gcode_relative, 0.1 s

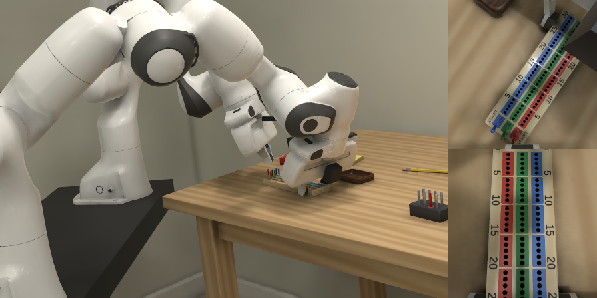R 601 58 16, -30 31 -90, 71 70 1, 55. L 491 144 68, 34 -6 -94, -18 -98 0, 0. Camera 678 -1610 501, -16 96 -22, 98 14 -11

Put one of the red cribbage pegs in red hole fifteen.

T1 G91 G1 X0.0 Y0.0 Z0.0 A0.0 B0.0 C0.0 S44.6
T2 G91 G1 X0.0 Y0.0 Z0.0 A0.0 B0.0 C0.0 S12.0
